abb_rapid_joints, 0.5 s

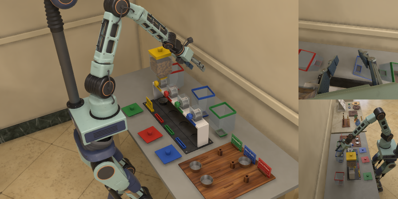R joints -26 22 -18 118 57 4 -67, 616 98 1031, 63 7 -78, 32 -93 17, 75. Torso joints 391. Base. Camera -270 -1274 1945, 32 76 -57, 90 -44 -8
MoveAbsJ [-25.8,21.9,-17.6,117.7,57.2,4.0,-66.8], vmax, fine, tool0;
g_MoveTo 75.4;
Set_torso [390.9];
Set_base [0.0,0.0,0.0];

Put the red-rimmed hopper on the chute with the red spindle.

MoveAbsJ [-30.2,26.4,-22.6,102.1,44.4,27.1,-65.2], vmax, fine, tool0;
g_MoveTo 95.9;
Set_base [-0.2,0.0,0.0];
